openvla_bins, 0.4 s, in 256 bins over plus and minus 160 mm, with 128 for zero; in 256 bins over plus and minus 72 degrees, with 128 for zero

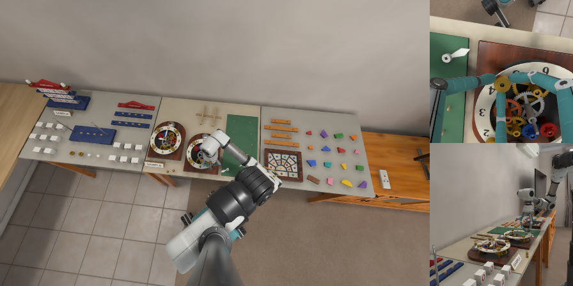R -25 129 1183, 1 38 92, -88 -43 18, 24, tips 0 -16 200, 17 11 199, -16 9 200. Base. Head -39 67. Camera 1228, 0 -39 -92

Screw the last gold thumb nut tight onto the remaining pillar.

127 128 128 128 106 75 51 128 121 128 129 128 128 123 130 128 128 128 128 128 128
